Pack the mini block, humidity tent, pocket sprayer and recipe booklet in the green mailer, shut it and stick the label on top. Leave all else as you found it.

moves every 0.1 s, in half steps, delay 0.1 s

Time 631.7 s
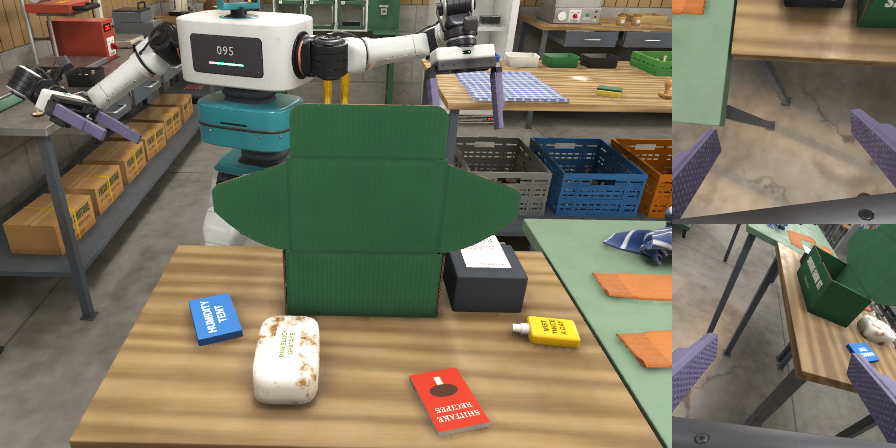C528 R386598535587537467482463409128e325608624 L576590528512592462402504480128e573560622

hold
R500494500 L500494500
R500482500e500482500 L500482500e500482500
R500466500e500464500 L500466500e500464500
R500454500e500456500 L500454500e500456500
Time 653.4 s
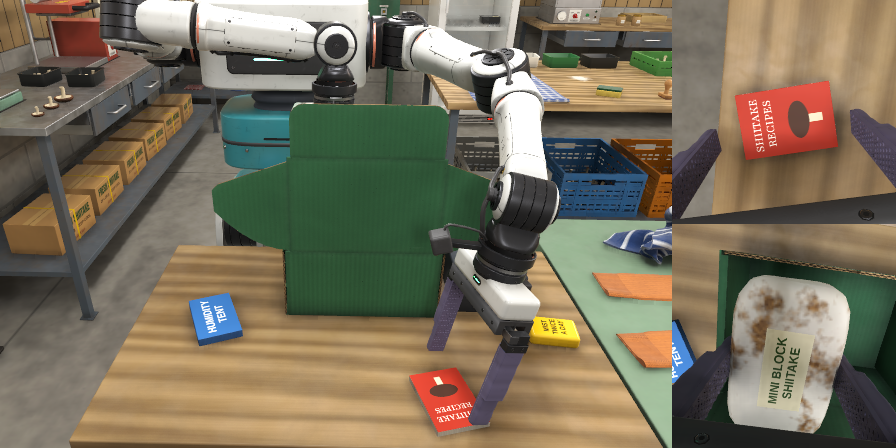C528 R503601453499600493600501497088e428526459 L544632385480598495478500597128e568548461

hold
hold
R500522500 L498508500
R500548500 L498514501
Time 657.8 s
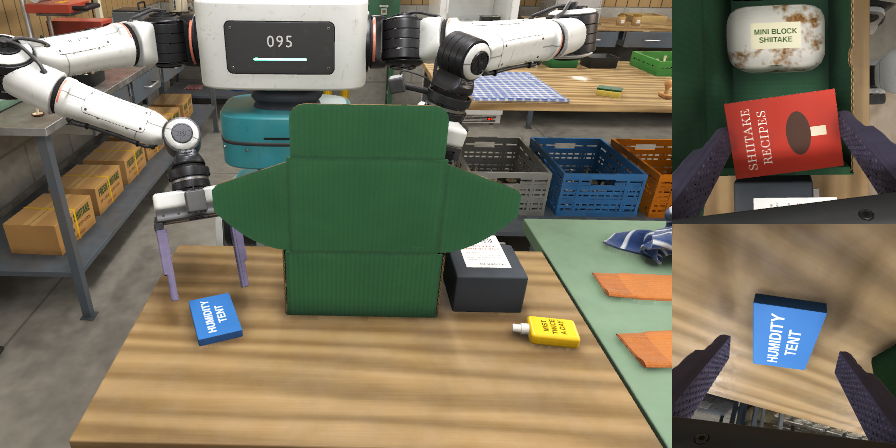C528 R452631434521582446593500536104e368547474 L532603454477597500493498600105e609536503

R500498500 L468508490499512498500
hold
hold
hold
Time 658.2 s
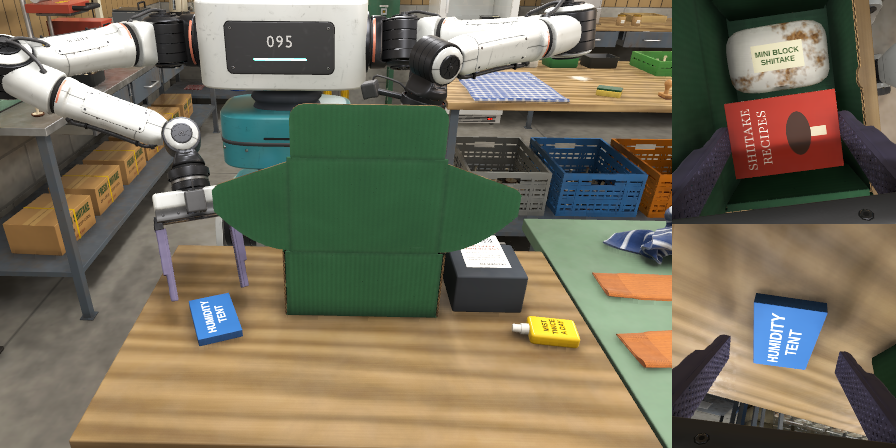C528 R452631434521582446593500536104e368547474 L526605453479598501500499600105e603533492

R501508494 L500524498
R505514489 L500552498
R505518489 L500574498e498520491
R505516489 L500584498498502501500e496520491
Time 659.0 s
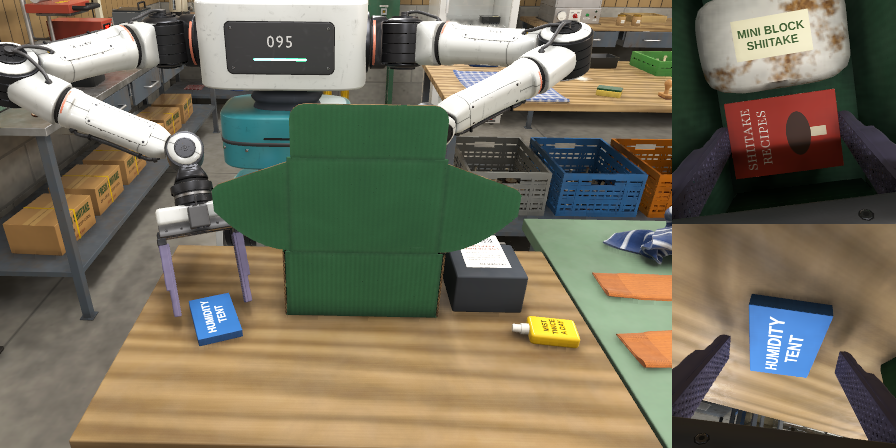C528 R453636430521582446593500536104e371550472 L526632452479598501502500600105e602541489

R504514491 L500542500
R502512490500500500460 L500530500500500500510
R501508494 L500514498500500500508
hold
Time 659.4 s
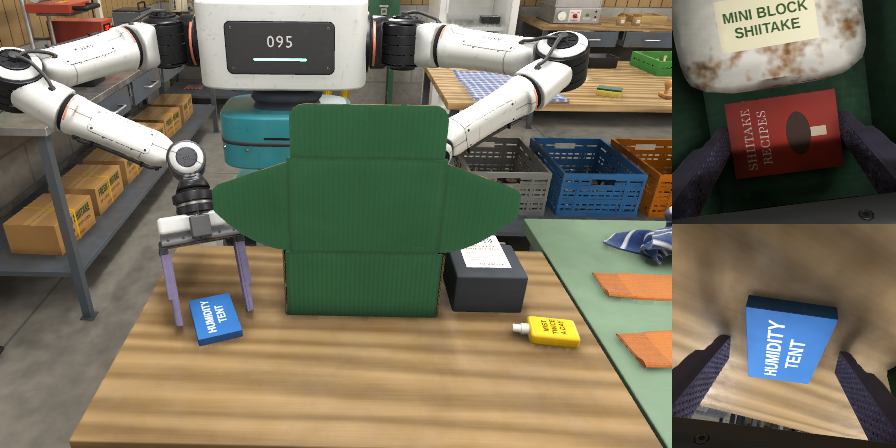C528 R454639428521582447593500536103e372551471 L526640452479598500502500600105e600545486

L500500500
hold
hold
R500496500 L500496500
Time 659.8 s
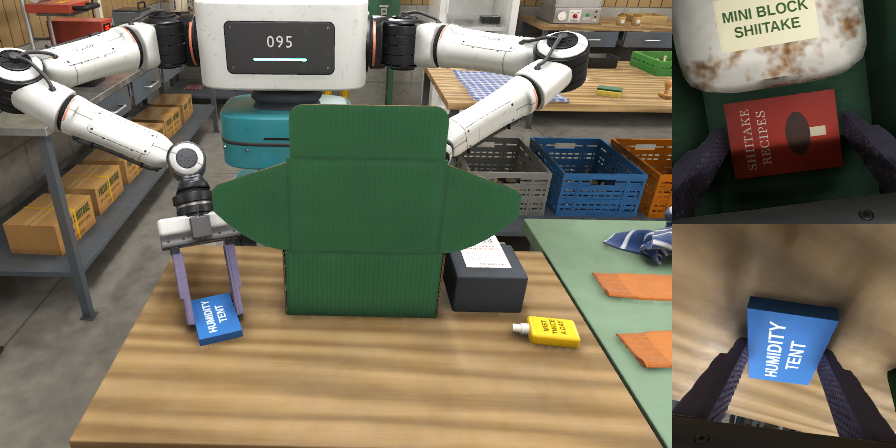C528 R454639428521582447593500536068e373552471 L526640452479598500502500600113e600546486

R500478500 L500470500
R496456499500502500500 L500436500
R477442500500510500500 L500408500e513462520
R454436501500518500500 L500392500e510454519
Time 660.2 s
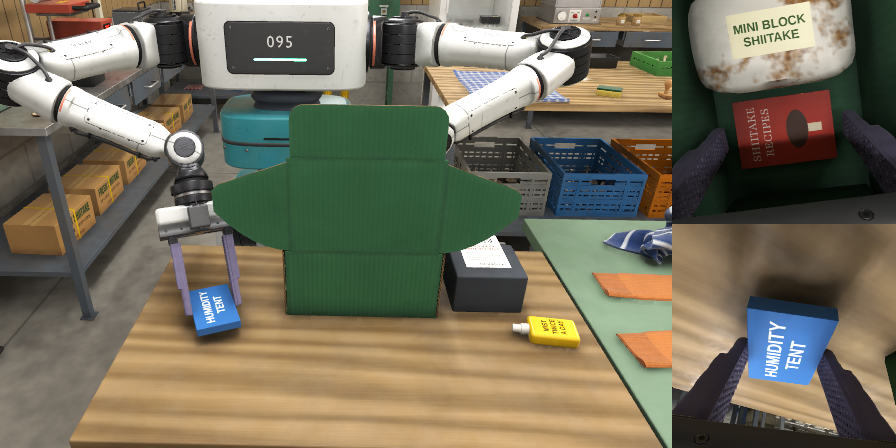C528 R453633428520582446594500534068e372549471 L526631452479598500502500600113e601543488

R433428504500534498500 L500390500
R423422503500546498500 L503402503500502500473
R435434504500542500500 L517430506501504504500
R453454505501532502500e494470509 L539458508499506510500
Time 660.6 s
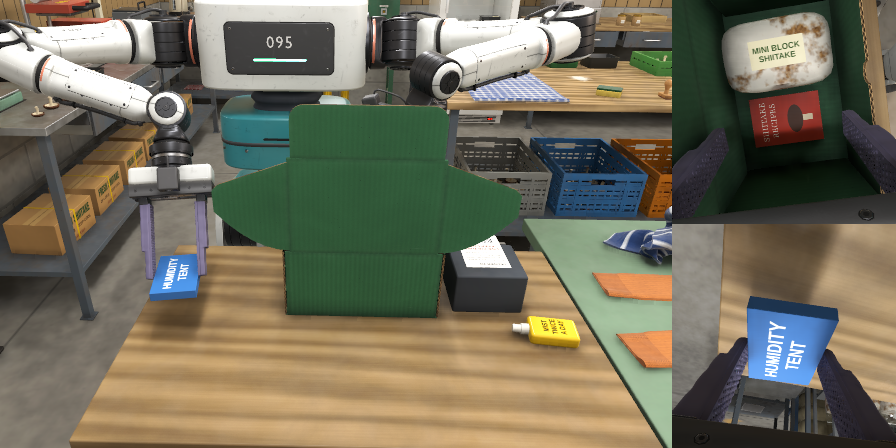C528 R439617429506582443600498509068e364541477 L527608452479598500503501600113e603535492

R475476500501518504500 L574476511500508515500
L603484516500508516500
R500500500 L620494514500506515500
L626502507501504513500
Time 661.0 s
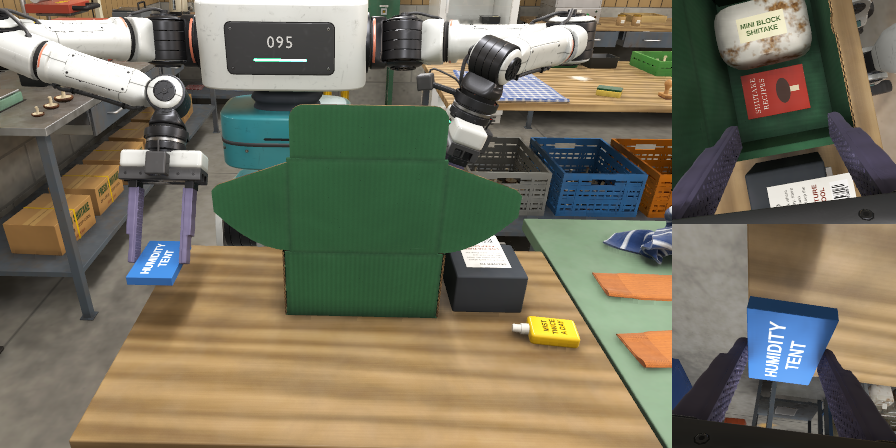C528 R434613429498582443600500497068e364537478 L545603455468595501508502600086e612540511

L628512493502502509500
L625524478503498503500
L615540455503496497500
L602552433504496491500
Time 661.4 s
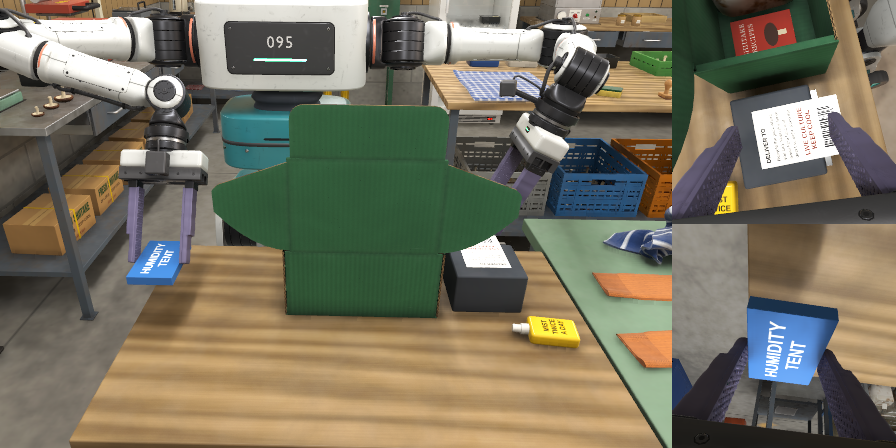C528 R434613429498582443600500498068e363537478 L572606453461592502508502600086e615545525

L582560412504498484500e481480413
L565564399501502482500e471480394
L550562393497508481500
L538560398497510481500
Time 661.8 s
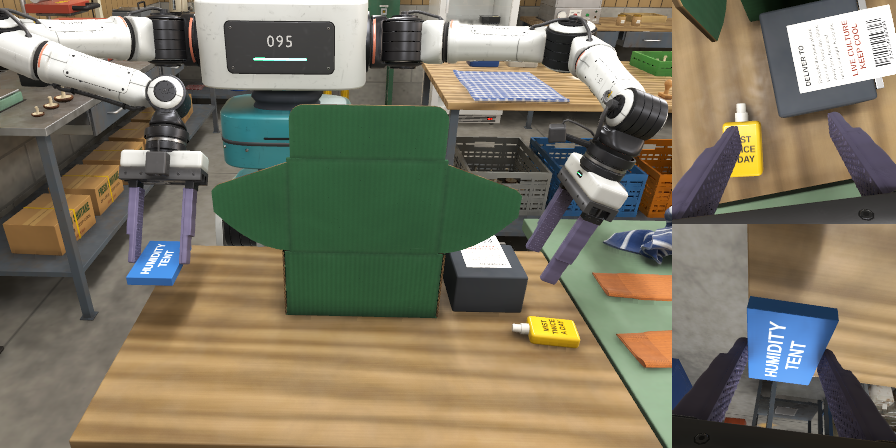C528 R434613429498582443600500498068e364537478 L589619434470595504509499600086e612542508

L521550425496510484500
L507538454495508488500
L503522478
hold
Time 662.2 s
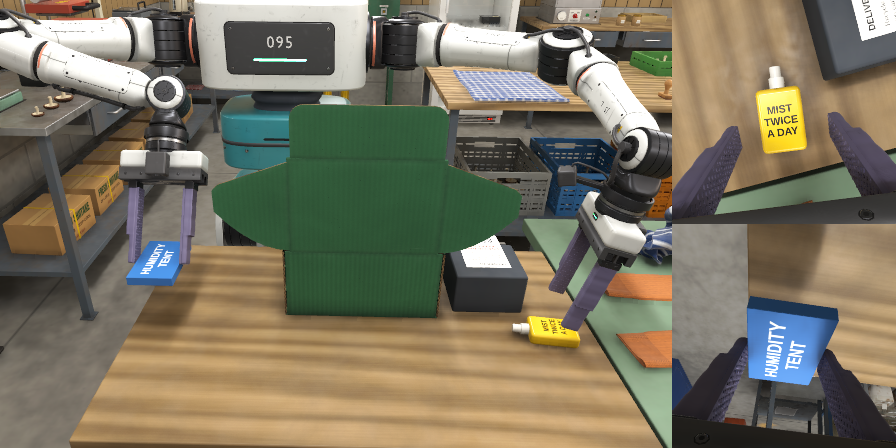C528 R434613429498582443600500498068e364537478 L593628421478598504516500599086e604544491

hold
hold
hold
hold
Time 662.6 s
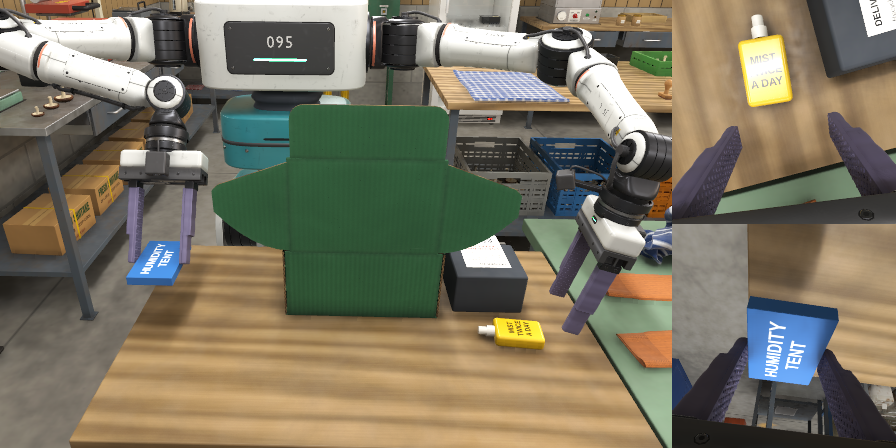C528 R434613429498582443600500498068e364537478 L593629420479598503515500599086e603544491

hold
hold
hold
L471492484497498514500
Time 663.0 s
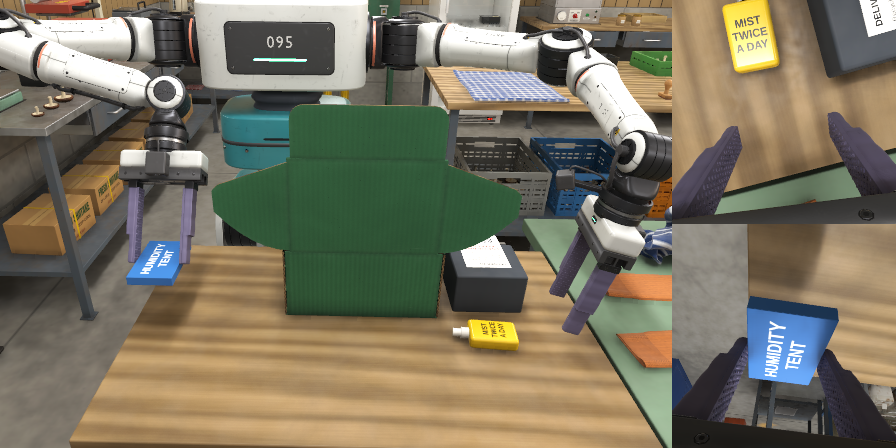C528 R434613429498582443600500498068e364537478 L593629420479598503515500599086e603544491

L443484471497494528500
L428486482504486540500
L424492499511478546500
L436502507509486537500
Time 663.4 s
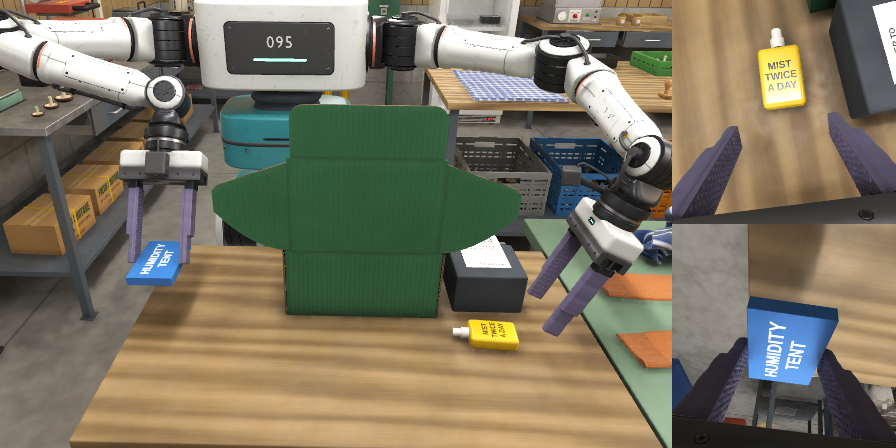C528 R434613429498582443600500498068e364537478 L581626416457590501507502600086e601546488

L454510509502496525500
L476510506
L495504503499500504500
hold
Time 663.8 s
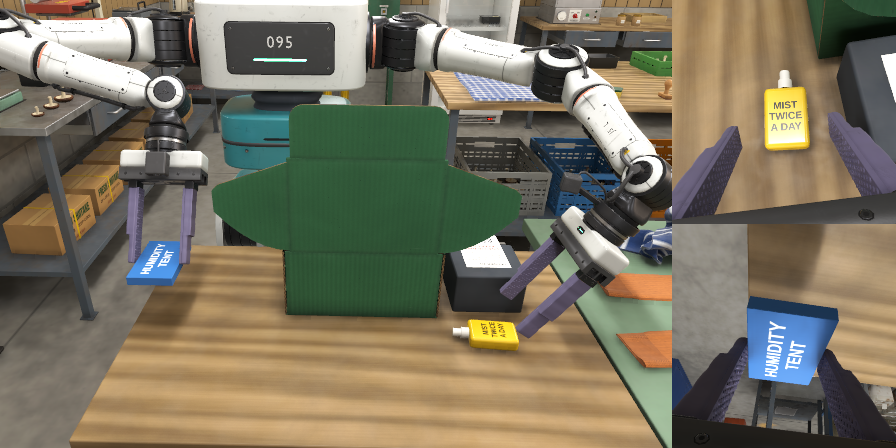C528 R434613429498582443600500498068e364537478 L573628418443582501503500600086e602551488

hold
L483524502500504500500
L466546504502508500500
L462554503502510500500e479516476
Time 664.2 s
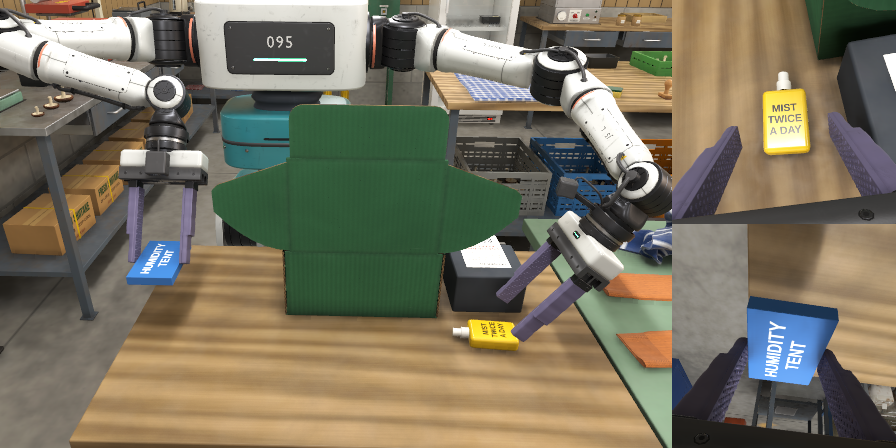C528 R434613429498582443600500498068e364537478 L570631418443582503505500600086e601552488

L468548502500508500460
L483528502
hold
L500500500
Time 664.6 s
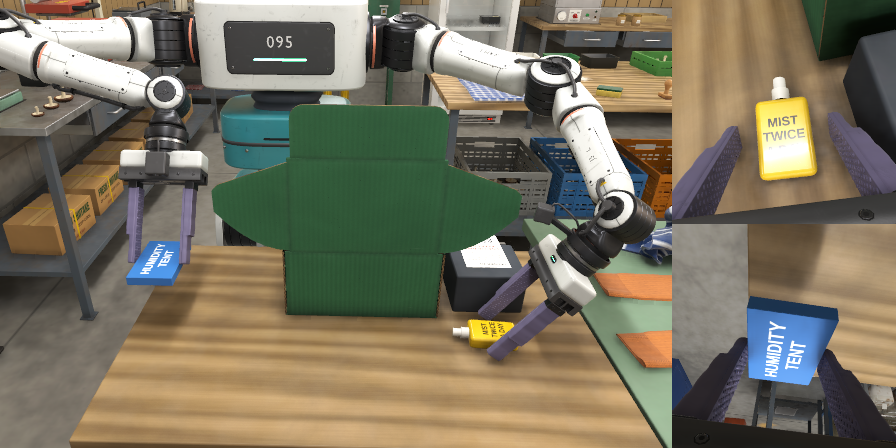C528 R434613429498582443600500498068e364537478 L565639418443582506510500600083e598555484

hold
hold
L500496500
L500480500
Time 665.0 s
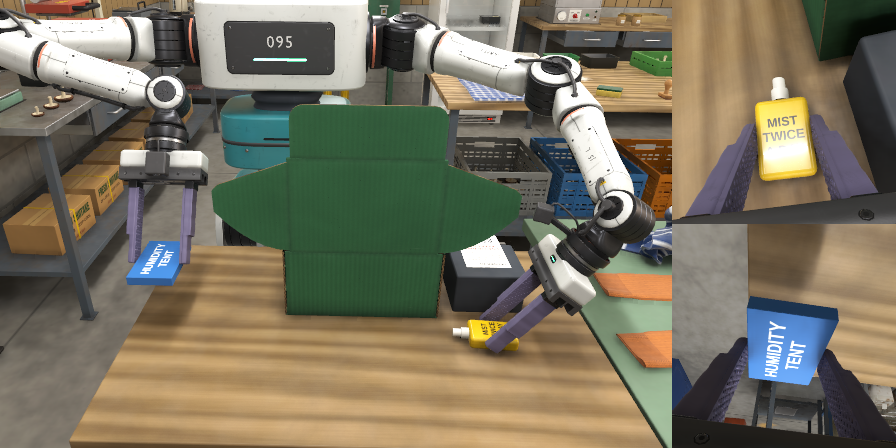C528 R434613429498582443600500498068e364537478 L565639419443582506509500600051e598555484

L502460499
L511442497
L522432493501498502500
L532424488502494500500
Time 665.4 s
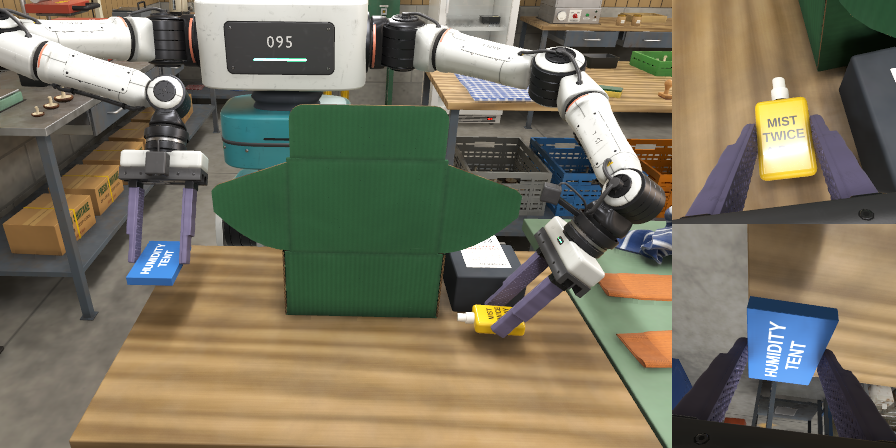C528 R434613429498582443600500498068e364537478 L566629418443582505509500600051e599552486

L537422485502490499500
L530436487500492498500
L519456490
L510478494500498502500
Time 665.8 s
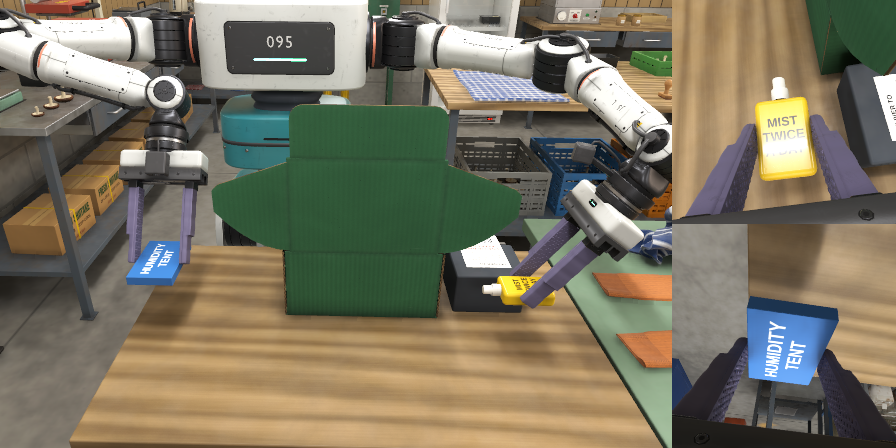C528 R434613429498582443600500498068e364537478 L573614415443582502503499600051e600546487

hold
hold
hold
B496500500
B485500500
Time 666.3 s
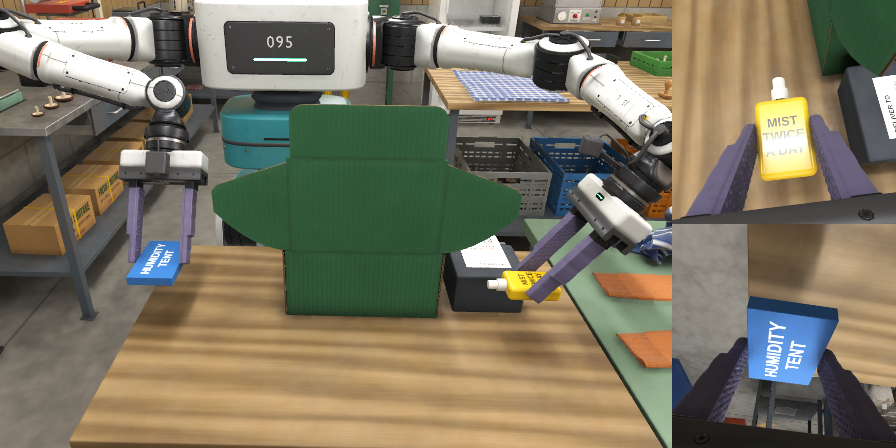C528 R434613429498582443600500498068e364537478 L574613415442582502503499600051e600546486

B470500500
R501496504498500500500 L501496504498500500500 B457500500
B448500500
B444500499
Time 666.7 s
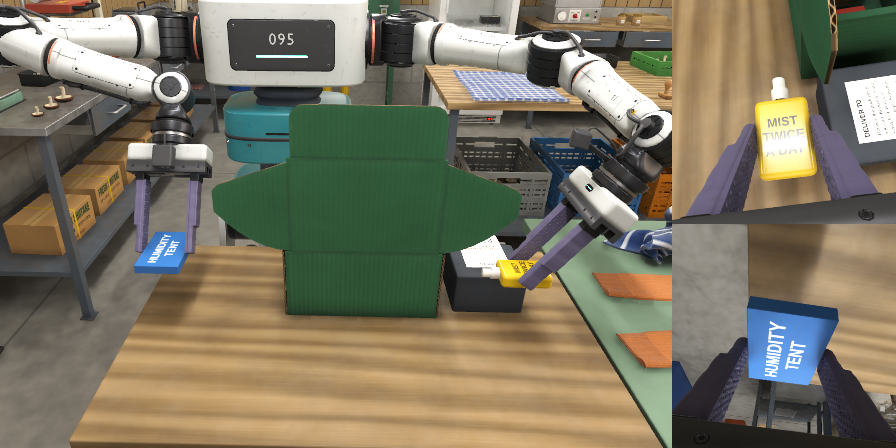C528 R434613440499582443600500498068e364537490 L574613426443582502503499600051e600546498

B446500499
B454500500
B466500500
B481500500
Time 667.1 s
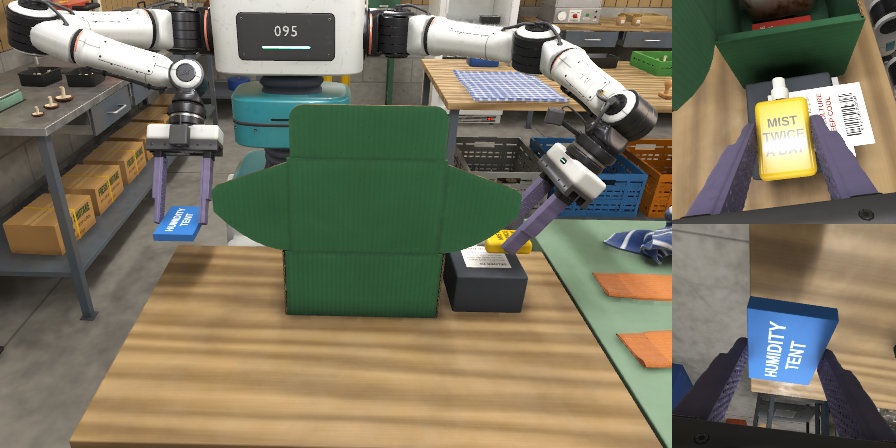C528 R434612464499582442600500497068e364537513 L574612450443582501503500600051e601546521

hold
hold
hold
hold
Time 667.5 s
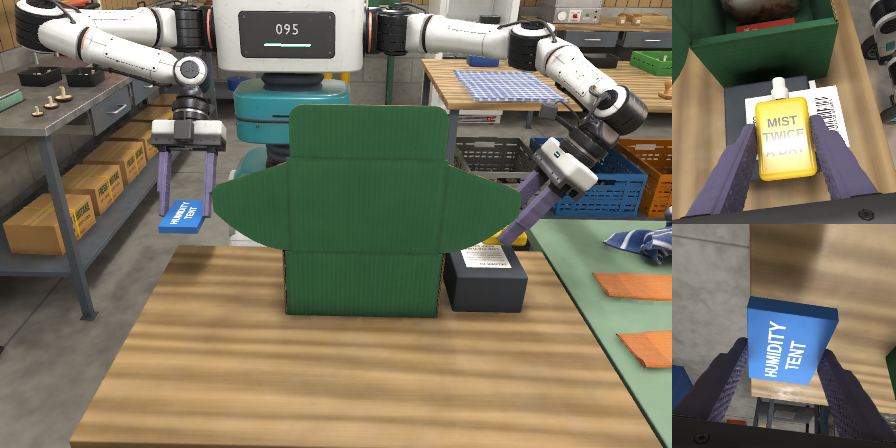C528 R434613469498582443600500497068e364537518 L574613454443582502503500600051e601546526

R500498502
hold
hold
R529490493
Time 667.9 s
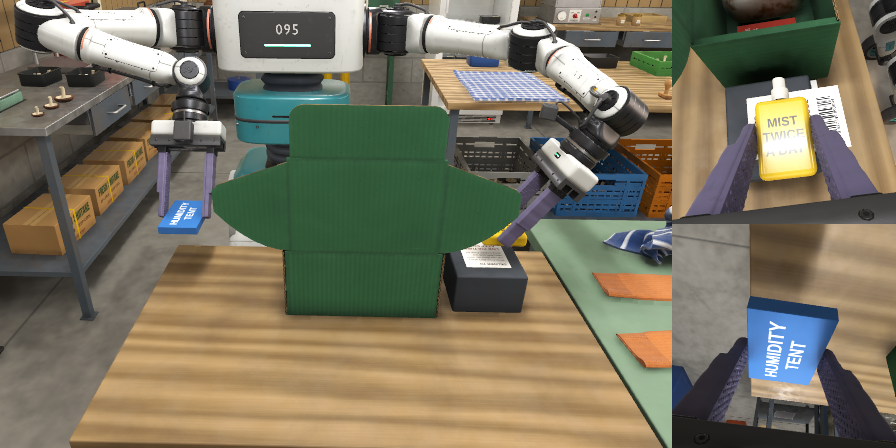C528 R434613469499582443600500497068e364537518 L574613454443582502503500600051e601546526

R562478483
R593470474
R613464471500498500500
R621464469
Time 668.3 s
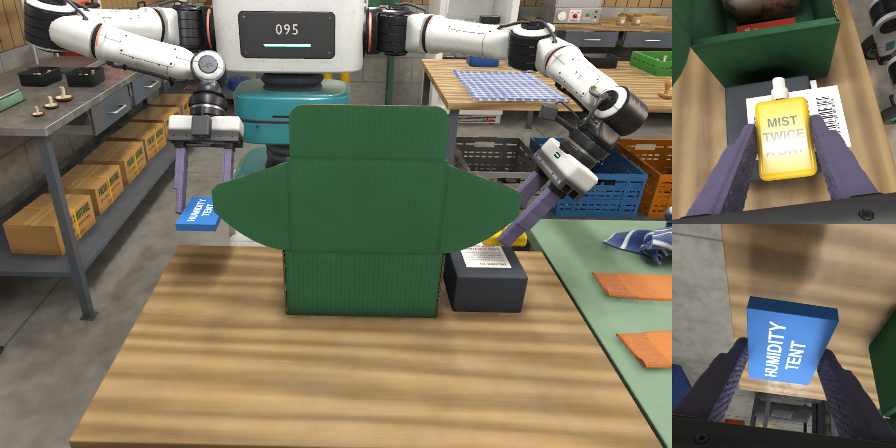C528 R446609465498582443600500497068e375535509 L574613454443582502503500600051e601546526

R624468468
R628478469499498498500
R630488469
R625498470498500500500
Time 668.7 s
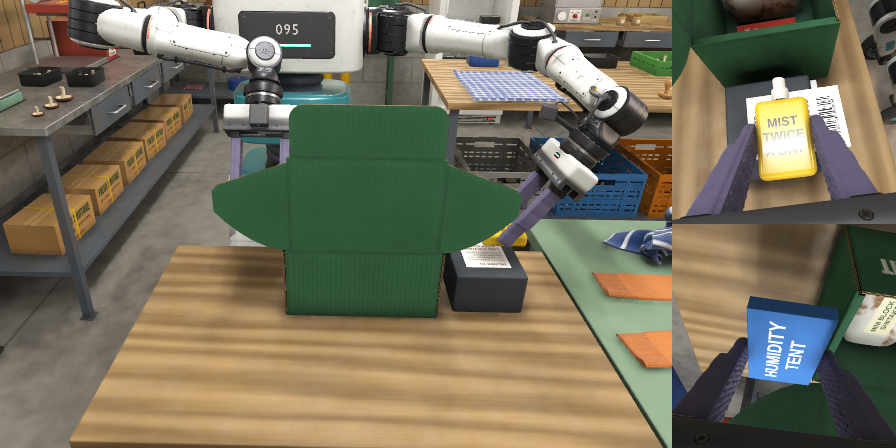C528 R474602459499582443600500498068e401532499 L574613454443582502503500600051e601546526

R618506472
R597508477
R568508482
R534504488
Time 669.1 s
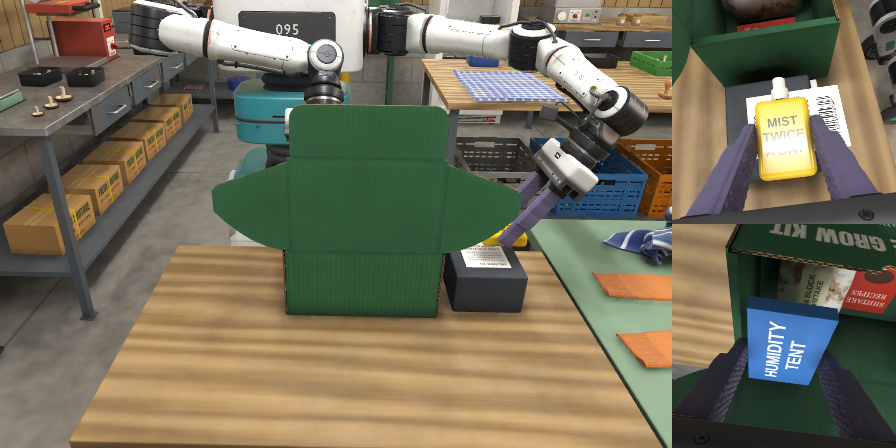C528 R499603453498582443600501497068e427535497 L574613454443582502503500600051e601546526

R510502494
hold
R498500500
hold
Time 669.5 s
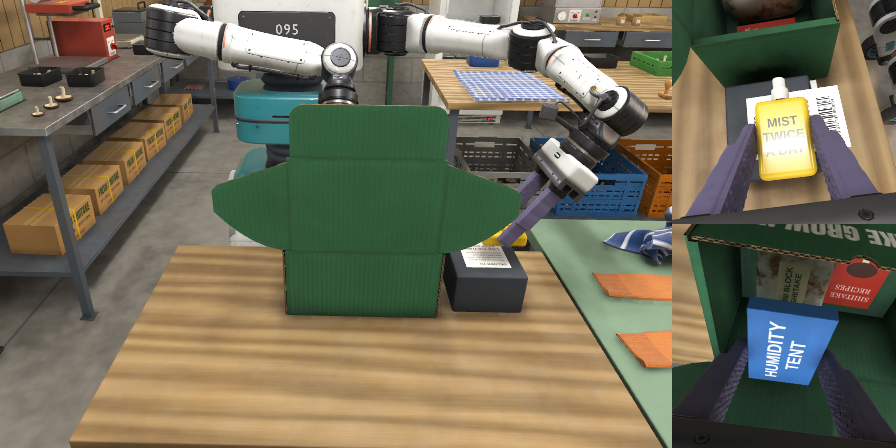C528 R504603452499582443600500498068e431536498 L574613454443582502503500600051e601546526

hold
hold
R499498498
hold
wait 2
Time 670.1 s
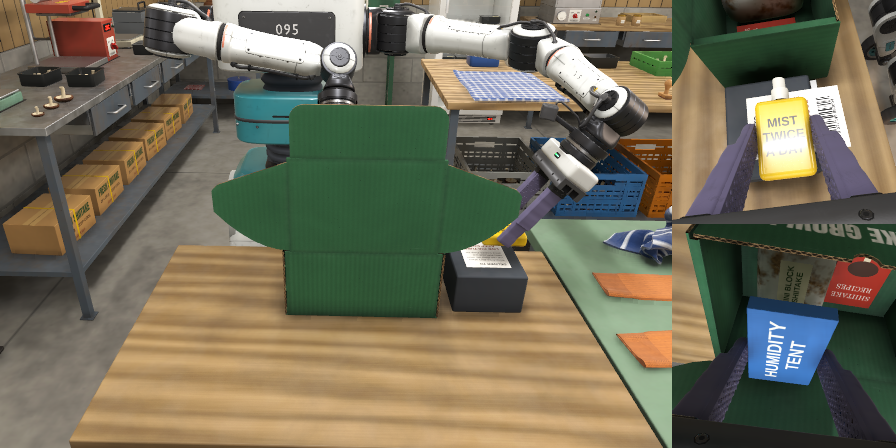C528 R503603451499582443600500498068e430536497 L574613454443582502503500600051e601546526

R500532500
R500566500
R502582500
R502580500
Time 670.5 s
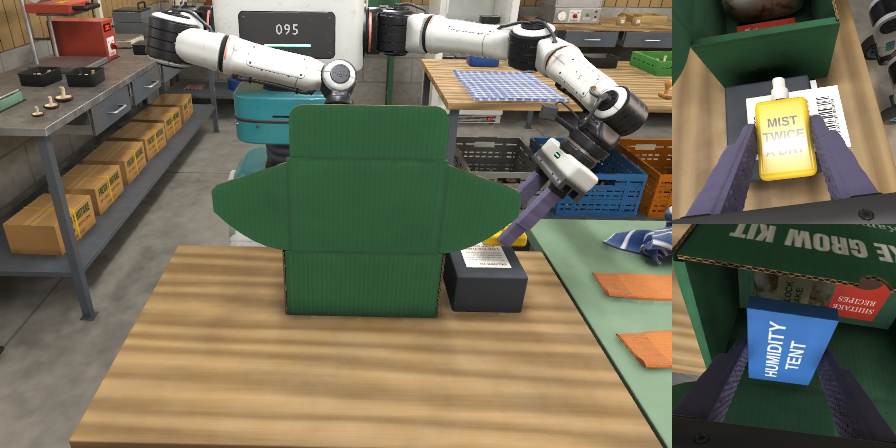C528 R503612451499582443600500498068e431539497 L574613454443582502503500600051e601546526

R502562500
R500540500500500500510
R500520502
hold
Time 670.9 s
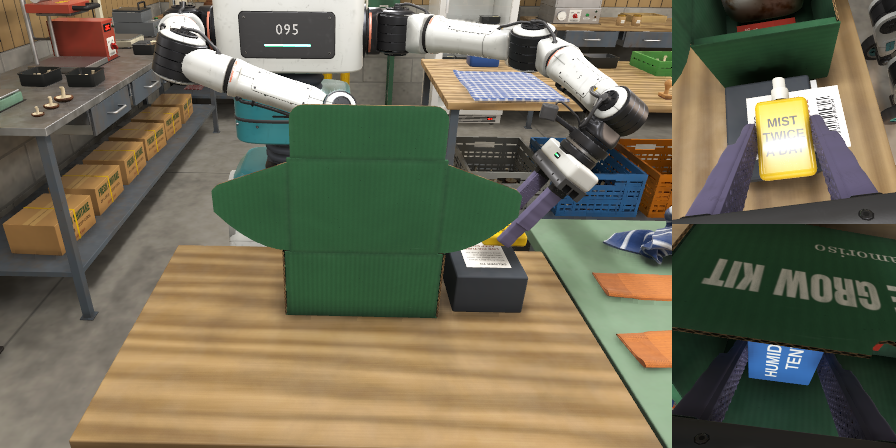C528 R504625451498582443600500498068e433547497 L574613454443582502503500600051e601546526

R500500500
hold
hold
R500496500 L496498501
R500472502 L481484503
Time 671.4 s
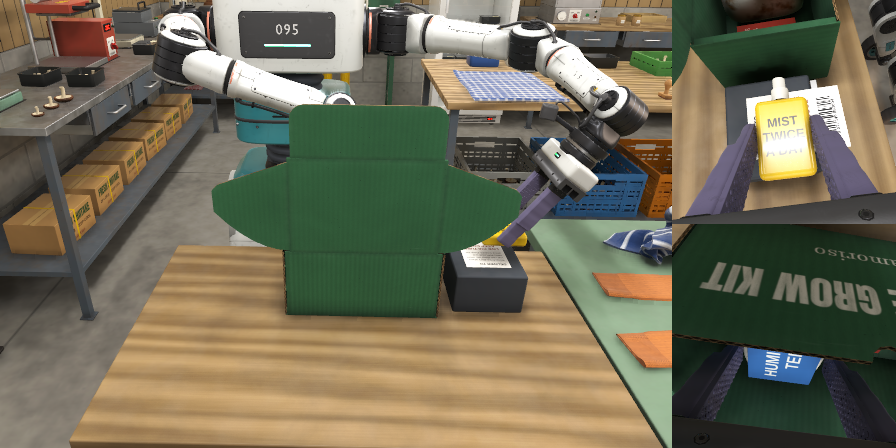C528 R504625451499582443600500498078e433547497 L574613454443582502503500600051e601546526

R499446504 L459466506
R500426506 L434454510500498500500
R499420506500500498462 L412448513
R493434502505502489500 L400456514
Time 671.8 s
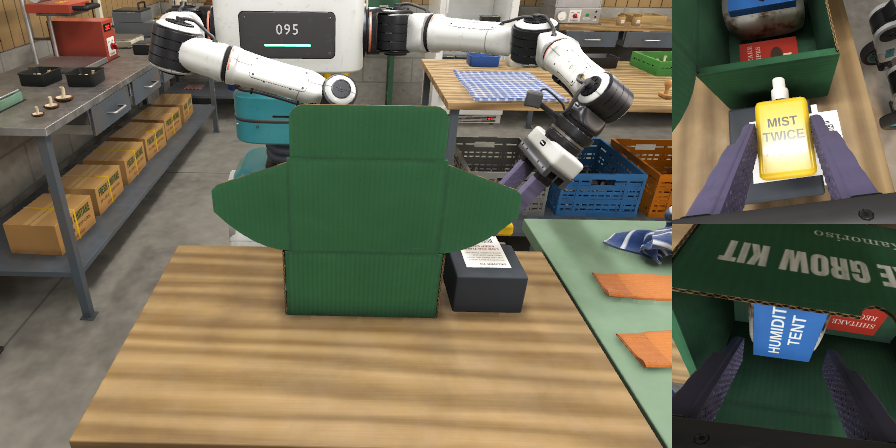C528 R504614452499582442600500498078e432541497 L565606455443582501502500600051e603543529

R482450499512504478500 L392470512
R460448496523512465500 L385486508e489484487
R439436495537518454500 L384496503
R429426496545528452500 L383502497
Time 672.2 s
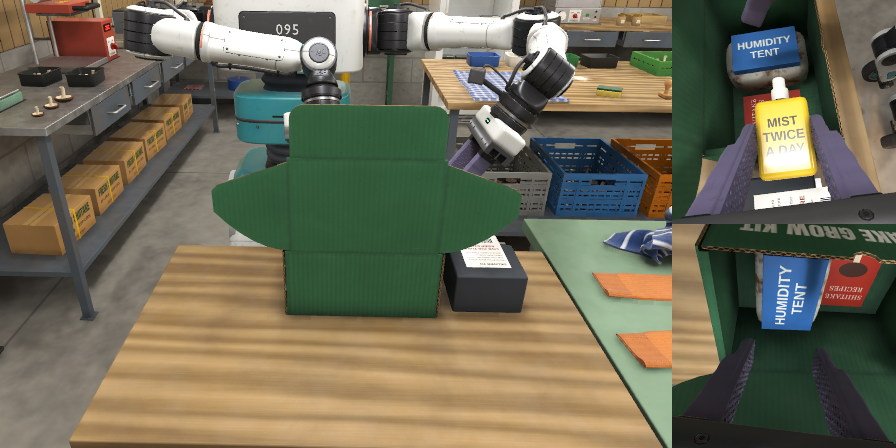C528 R499601452510586450599484493046e418536496 L542600458443582501502500600051e602540528

R427424496551536455500 L385506491
R427424494553542462500 L392510487
R430426490552546468500 L399512483
R436434484550552474500 L421512484e458498461
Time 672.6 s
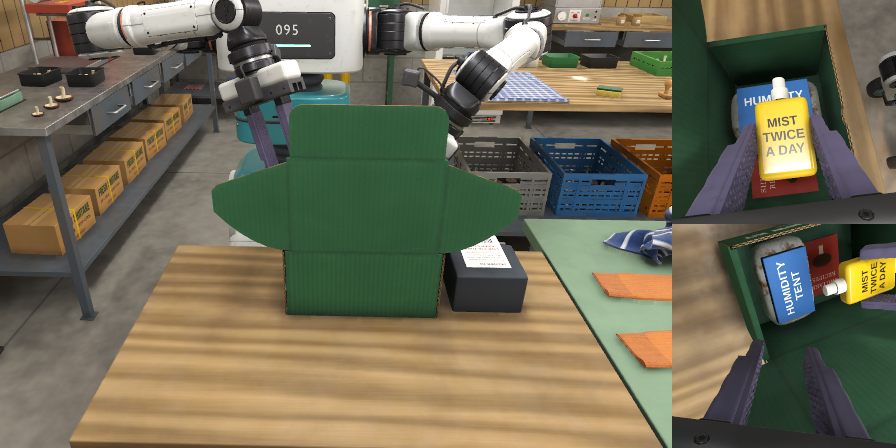C528 R483584451531592478582462458040e396537499 L517601456443582502502499600051e594539519

R439444478549558479500 L446510486e471494476
R448456470547562487500 L473504493
R452468461541564494500 L492500498
R458488454535564499500
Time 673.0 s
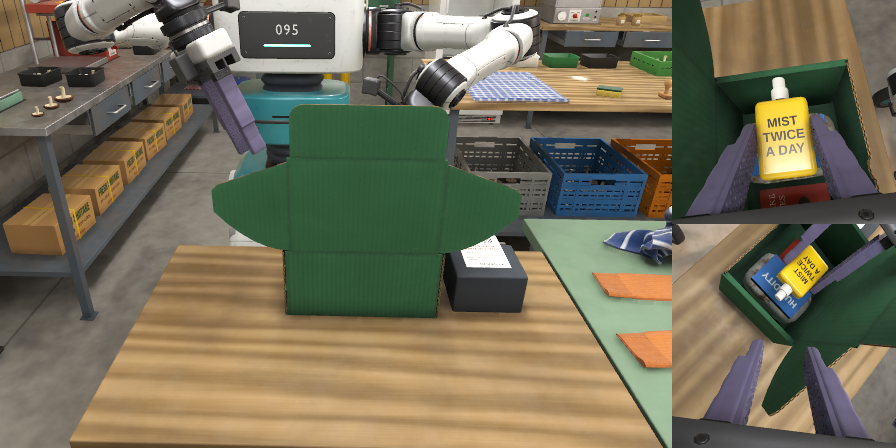C528 R470571446542591496549474416040e393534501 L504603453443582502502499600051e587538512

R463506449531562500500
R474518456524552502500
R483518469516536502500
R492510483506518501500
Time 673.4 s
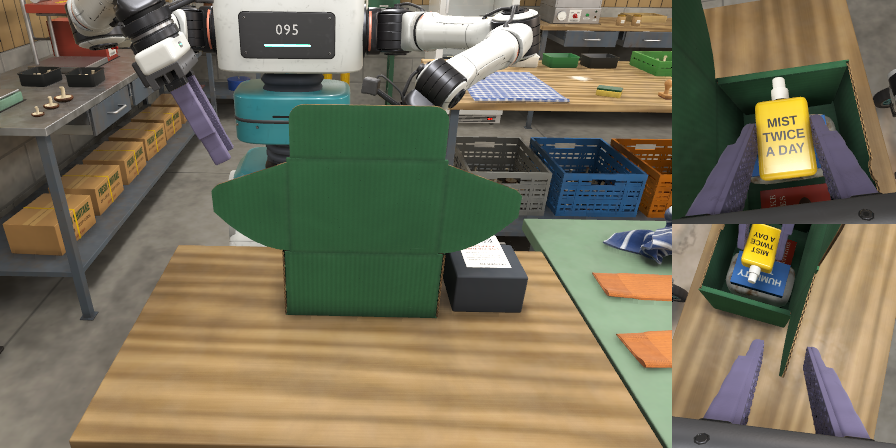C528 R462571436542591500506497400040e399532499 L504603453443582501502500600051e587538512

R497504495
hold
hold
R500500500500500500500 L502528499
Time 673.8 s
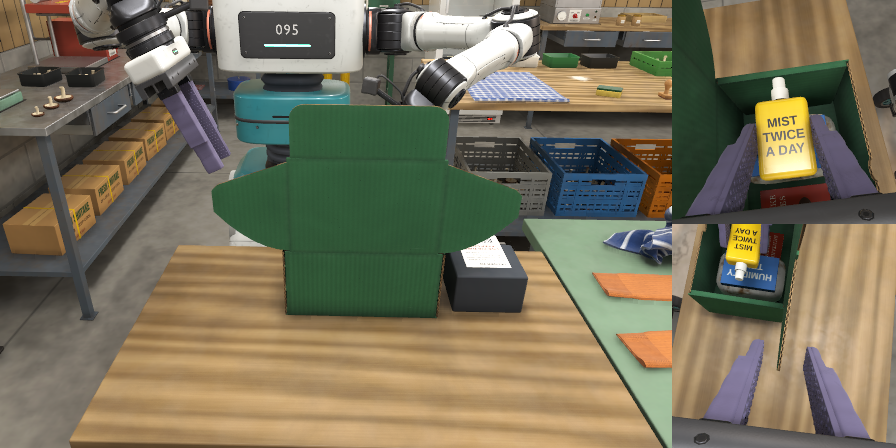C528 R461573434541591499498500400040e400532499 L504603453443582501502500600051e587538512

L502556499
L502568500
L502564500498500500500
L500552500
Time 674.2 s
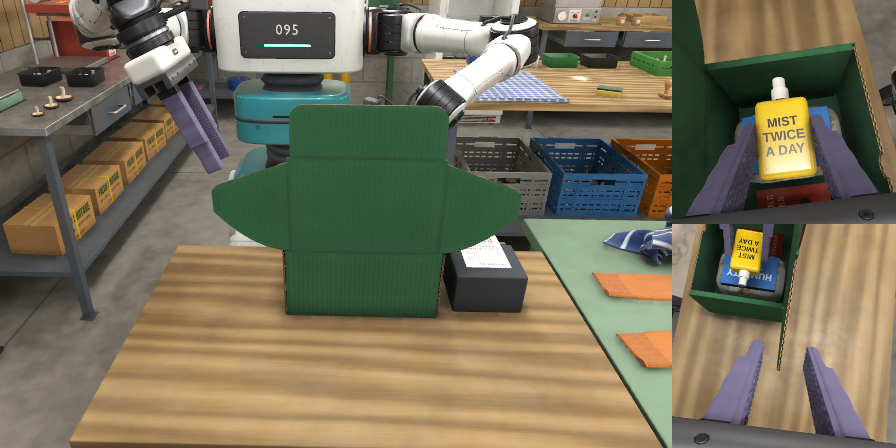C528 R461573434541591499498500400040e400532499 L504613453442582502502499600051e587543511

L500536500500500500510
L500518500500500500509
hold
hold
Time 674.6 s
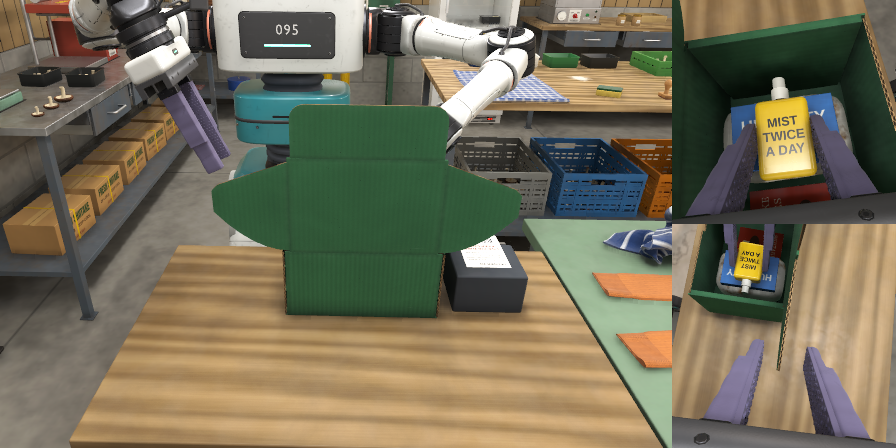C528 R461573434541591499498500400040e400532499 L504621453443582501502500600059e586547511

L502494500
L500470500
L500444500
R500500500 L501432502
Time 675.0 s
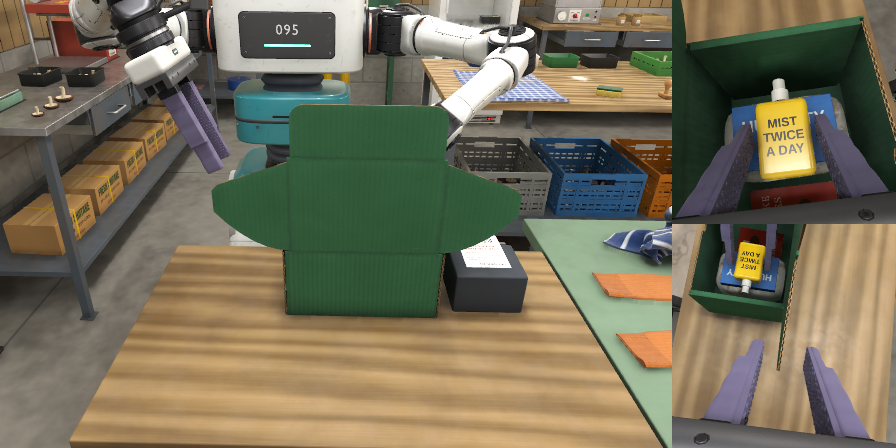C528 R461573434541591499498500400040e400532499 L504618453443582501502500600060e587546511

L509430504500502500480e508466508
L531436510500504500500e520470519
L555440518498506500500e536476536
L577432524499506498500e541474543
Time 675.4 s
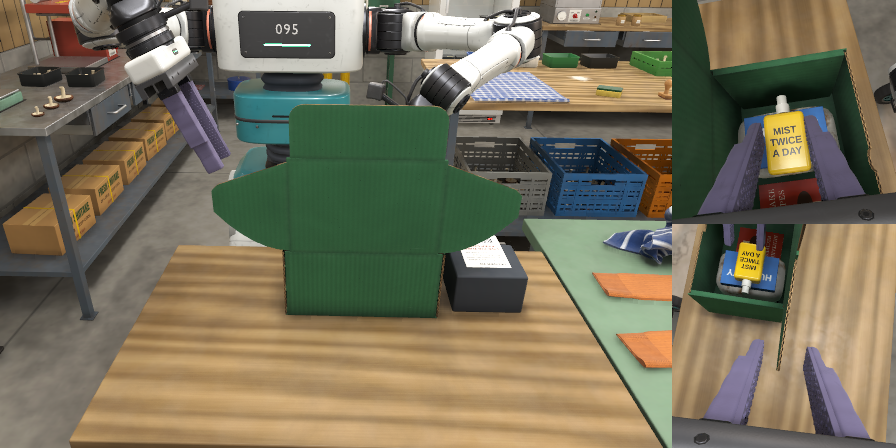C528 R461573434541591499498500400040e400532499 L508604454443582501503501600040e589539514

L589422523500504494500
L589414514501502488500
L588410502503500482500
L587410483503496474500
